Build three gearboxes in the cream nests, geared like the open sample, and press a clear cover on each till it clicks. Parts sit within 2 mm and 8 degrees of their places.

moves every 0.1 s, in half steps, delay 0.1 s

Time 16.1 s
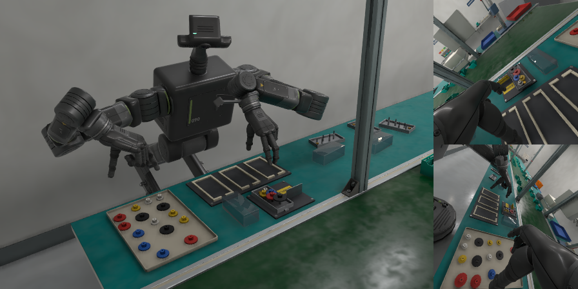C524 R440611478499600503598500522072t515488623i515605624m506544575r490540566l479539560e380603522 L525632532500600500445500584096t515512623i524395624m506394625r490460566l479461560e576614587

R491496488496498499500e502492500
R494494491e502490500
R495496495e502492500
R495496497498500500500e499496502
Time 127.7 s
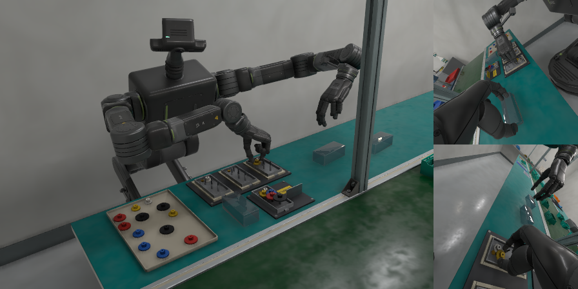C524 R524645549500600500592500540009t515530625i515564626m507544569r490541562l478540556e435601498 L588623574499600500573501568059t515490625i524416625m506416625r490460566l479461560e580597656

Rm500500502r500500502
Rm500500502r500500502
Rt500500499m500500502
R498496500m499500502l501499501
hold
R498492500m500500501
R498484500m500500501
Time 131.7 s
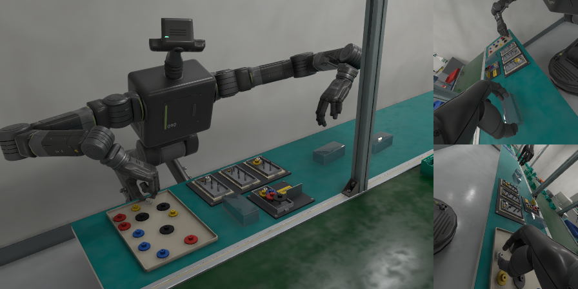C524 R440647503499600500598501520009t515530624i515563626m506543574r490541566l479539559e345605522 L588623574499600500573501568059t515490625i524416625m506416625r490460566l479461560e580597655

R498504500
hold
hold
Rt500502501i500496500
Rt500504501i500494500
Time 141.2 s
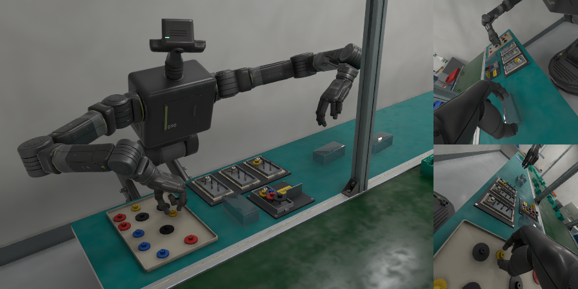C524 R460648486500600500592500539009t515530625i515564625m506543574r490540566l479539560e369609503 L588623574499600500573501568059t515490625i524416625m506416625r490460566l479461560e580597655

hold
Rt500504500i500498500
Rt500506500i500496500
Rt500506500i500496500
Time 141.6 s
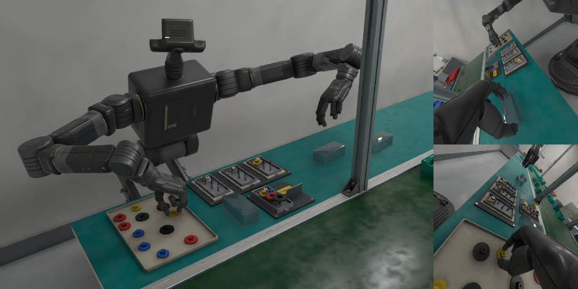C524 R461649486500600500592500539007t515531625i515563625m506543574r490540566l479539560e369609503 L588623574499600500573501568059t515490625i524416625m506416625r490460566l479461560e580597655

Rt500506500i500495500
Rt500506500i500495500
Rt500506499i500495500
Rt500503499i500497499
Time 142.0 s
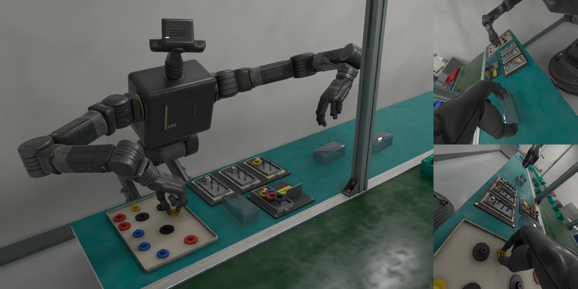C524 R461648486500600500592500539000t515537625i516559626m506543574r490540566l479539560e369609503 L588623574499600500573501568059t515490625i524416625m506416625r490460566l479461560e580597655

Rt501506498i501494498m500500498r500501498l500501498
Rm500500497r500500497l501500497
R498496500t500508498i501492498
R499486502m500500497r500500497l501500497
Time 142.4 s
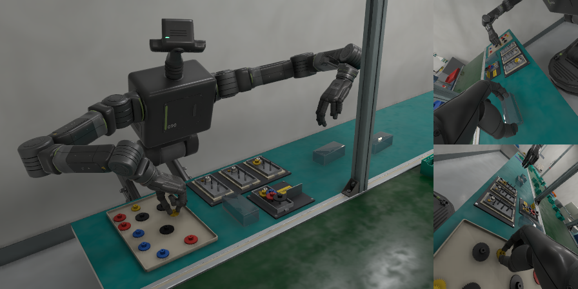C524 R461648486500600500592500539000t515537625i516559626m506544572r491540564l479539558e369609503 L588623574499600500573501568059t515490625i524416625m506416625r490460566l479461560e580597655

R507468511
R515450521m500500497r499501498
R533448541e522478488
R549452558t501508498m500500498r499501498l500501499
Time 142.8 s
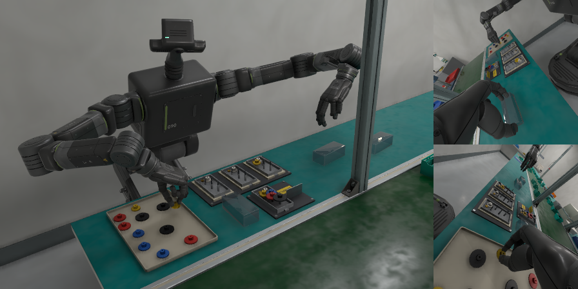C524 R463641489500600500592500539000t515537625i516558626m506544569r490541561l479539555e370608502 L588623574499600500573501568059t515490625i524416625m506416625r490460566l479461560e580597655

R560470570
R566486574
R569496578
R567498578e559488479
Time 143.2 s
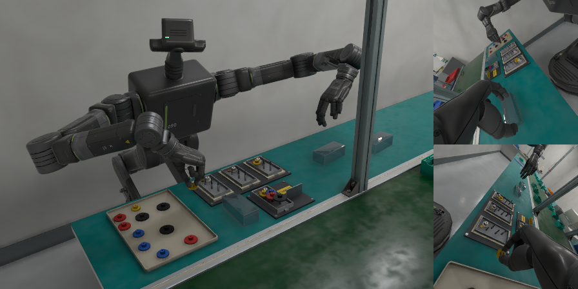C524 R476636504499600500592501539000t515538625i516559626m506544568r490541560l479540554e378605499 L588623574499600500573501568059t515490625i524416625m506416625r490460566l479461560e580597655

R567498578e566484482
R566496576e572486482
R567498578e579488485
R566502576
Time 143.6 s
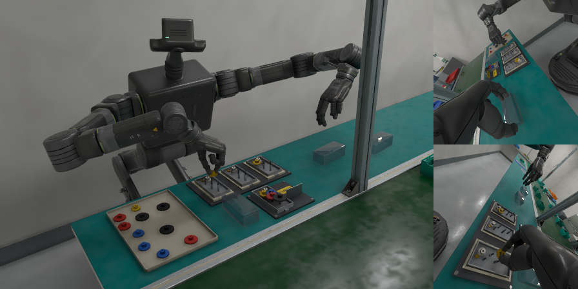C524 R490636520499600500592501539000t515538625i516559626m506544568r490541560l479540554e392602495 L588623574499600500573501568059t515490625i524416625m506416625r490460566l479461560e580597656

R558504568
R550510560
R532516539
R516516523
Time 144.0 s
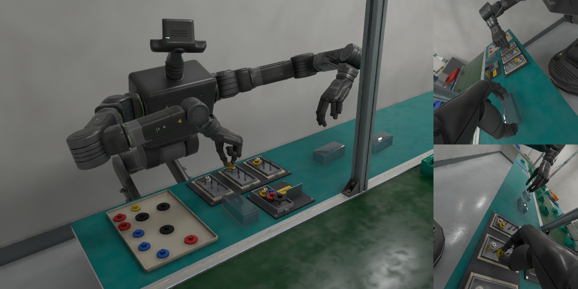C524 R502638534499600500592501539000t515538625i516559626m506544568r490541560l479540554e408600493 L588623574499600500573501568059t515490625i524416625m506416625r490460566l479461560e580597655

R504510507
R499504502
hold
hold
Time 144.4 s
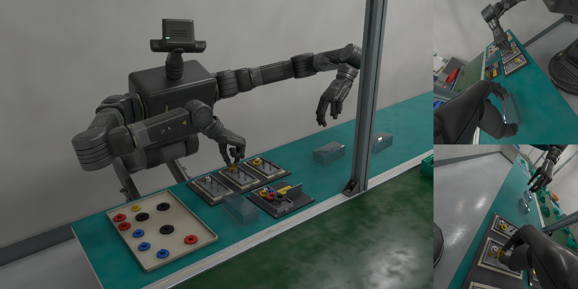C524 R503641536500600500592500539000t515538625i516559626m506544568r490541560l479540554e411601493 L588623574499600500573501568059t515490625i524416625m506416625r490460566l479461560e580597655

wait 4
R496498499
hold
hold
hold
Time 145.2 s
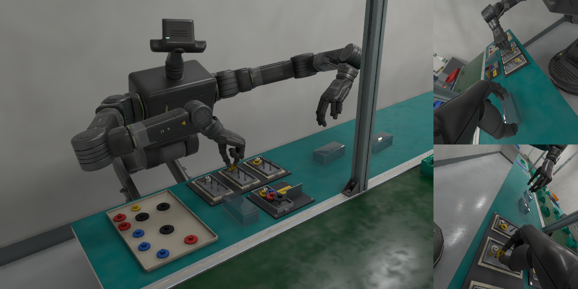C524 R503641536500600500592500539000t515538625i516559626m506544568r490541560l479540554e411602493 L588623574499600500573501568059t515490625i524416625m506416625r490460566l479461560e580597655

hold
R498500500
hold
R498500500
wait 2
R496498501
R496500501
R496504501500500498500
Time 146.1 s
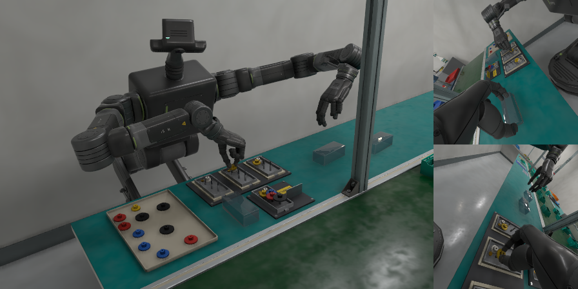C524 R503641536500600500592500539000t515538625i516559626m506544568r490541560l479540554e411602493 L588623574499600500573501568059t515490625i524416625m506416625r490460566l479461560e580597655

R496510501
R496514501
R498518500t501506498i501494498
Rt500502499i500498499
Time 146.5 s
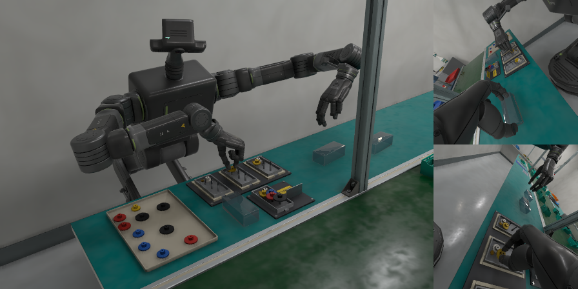C524 R503643536500600500592500539000t515538625i516558626m506544568r490541560l479540554e410603493 L588623574499600500573501568059t515490625i524416625m506416625r490460566l479461560e580597655

Rt500499500i500501500
Rt500499500i500502500
Rt500499500i500502500
Rt500498500i500503500
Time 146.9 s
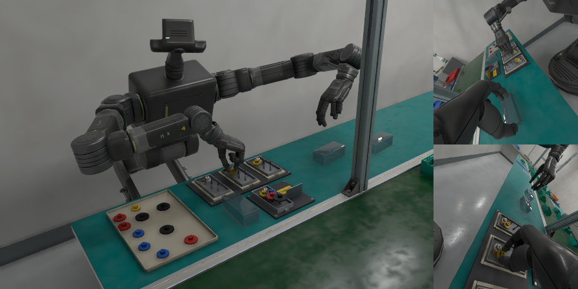C524 R503645536500600500592500539001t515535625i516560626m506544568r490541560l479540554e410604493 L588623574499600500573501568059t515490625i524416625m506416625r490460566l479461560e580597655

Rt500493500i499505500m500500501r500500501l500500501
Rt500493499i499505500m500499503r500499503l500500502
Rt500495499i499503500m500500505r500498503l500500503
Rt500499499m500500505r500499503l500500502
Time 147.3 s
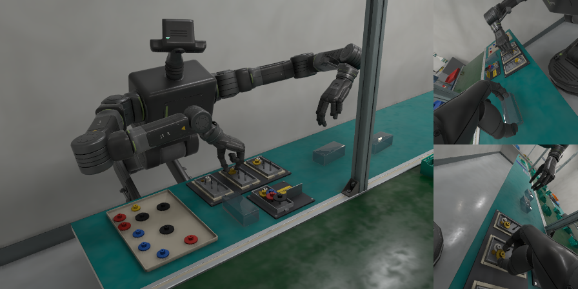C524 R503645536500600500592500539009t515530625i515564626m507543570r490541562l478540556e410604493 L588623574499600500573501568059t515490625i524416625m506416625r490460566l479461560e580597655

Ri500499500m500500502r500500502l500500502
Rm500500502r500500502
R498496500r500500502
R500494502l501500501e504490501
R500492502
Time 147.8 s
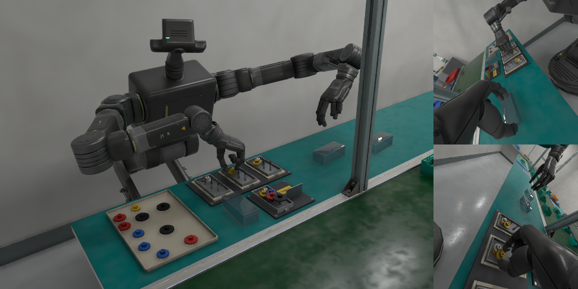C524 R503645536500600500592500539009t515529624i515564626m507543574r490540565l478540558e410604493 L588623574499600500573501568059t515490625i524416625m506416625r490460566l479461560e580597655

R499484502l500499501
R494476499l500499501
R479468489
R457468478
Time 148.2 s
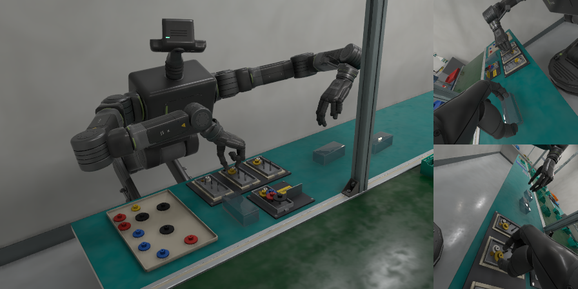C524 R503642536500600500592500539009t515529624i515564626m507543574r490540566l478540559e410601493 L588623574499600500573501568059t515490625i524416625m506416625r490460566l479461560e580597655

R432476465
R413486456
R406496451e397510517
R403498450e397508525
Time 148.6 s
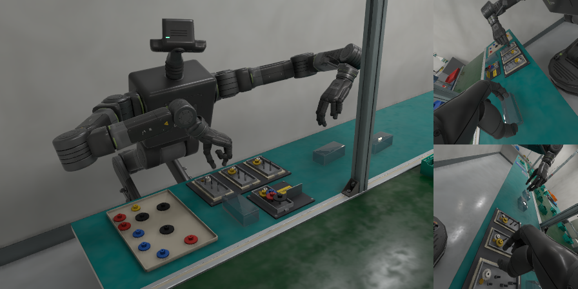C524 R491637529501600500592499539009t515529624i515564626m507543574r490540566l478539559e396602494 L588623574499600500573501568059t515490625i524416625m506416625r490460566l479461560e580597655

R405498449e403510532
R406498451e406510537
R406500451e412508542
R408500451500498502500e418508545
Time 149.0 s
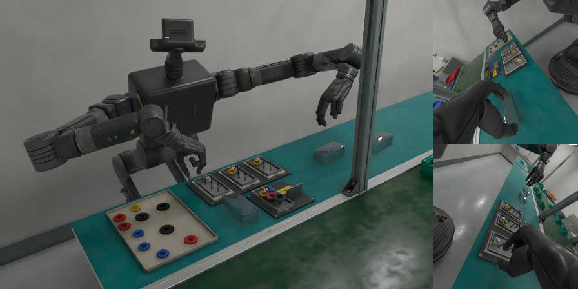C524 R471637518501600500592499539009t515529624i515564626m507543574r490540566l478539559e374604500 L588623574499600500573501568059t515490625i524416625m506416625r490460566l479461560e580597656

R407498449e427504547
R406498451
R406500451
R412500452
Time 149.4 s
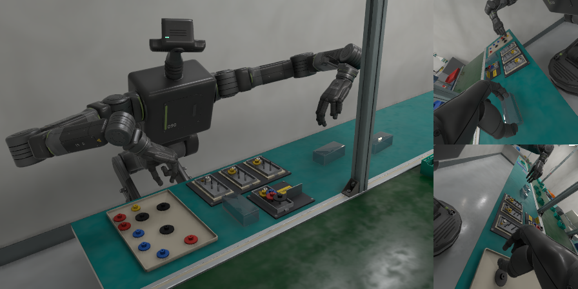C524 R452637507500600500592500540009t515529624i515564626m507543574r490540566l478539559e357605511 L588623574499600500573501568059t515490625i524416625m506416625r490460566l479461560e580597655

R422506458
R434514467
R453516477
R472514486
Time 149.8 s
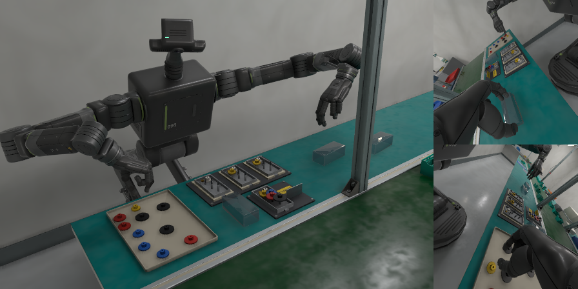C524 R435639498500600500592500540009t515529624i515564626m507543574r490540566l478539559e347605519 L588623574499600500573501568059t515490625i524416625m506416625r490460566l479461560e580597655

R486508495
R496502499
hold
hold
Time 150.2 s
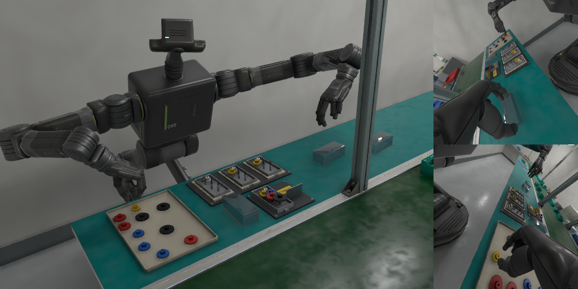C524 R432641495500600500592500540009t515529624i515564626m507543574r490540566l478539559e345605521 L588623574499600500573501568059t515490625i524416625m506416625r490460566l479461560e580597655

hold
hold
hold
R500498502
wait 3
R500508502
R500520502
R500528500
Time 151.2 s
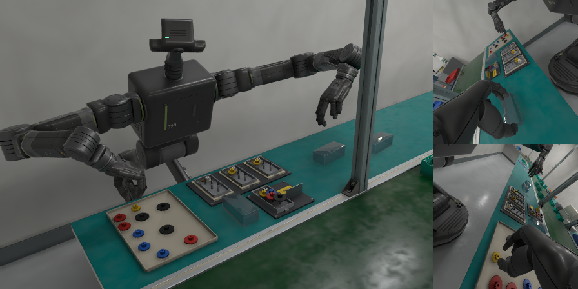C524 R432642495500600500592500540009t515529624i515564626m507543574r490540566l478539559e345605521 L588623574499600500573501568059t515490625i524416625m506416625r490460566l479461560e580597655

R500530500
R500524500
R499514502
hold
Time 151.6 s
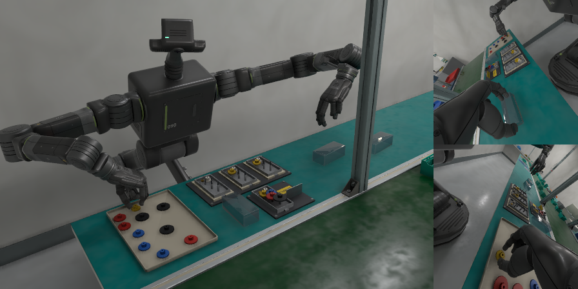C524 R432648495500600500592500540009t515529624i515564626m507543574r490540566l478539559e345606521 L588623574499600500573501568059t515490625i524416625m506416625r490460566l479461560e580597655

hold
R500498500
Rt500504500i501493500
hold
Rt500504500i501493499
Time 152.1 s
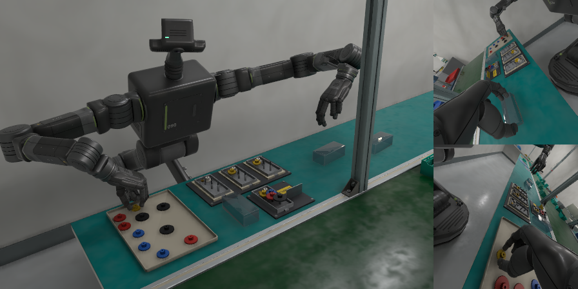C524 R432649495500600500592500540008t515530624i515563626m507543574r490540566l478539559e345606521 L588623574499600500573501568059t515490625i524416625m506416625r490460566l479461560e580597655

Rt500504500i500498499
Rt501503499i501495498
Rt501504499i501494499m500500497r500501498l501500498
R499496502r500500497
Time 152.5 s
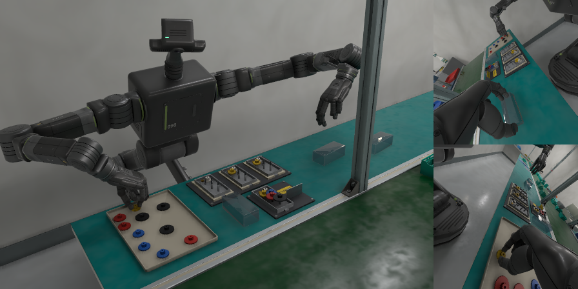C524 R432649495500600500592500540002t515534624i516557625m507543574r490540566l478539559e345606521 L588623574499600500573501568059t515490625i524416625m506416625r490460566l479461560e580597655

R499492502t500503499m500500497l501500497
R505482505t500505499m500500497r500500497
R519468510i501495499m500500497l500500498
R543468522
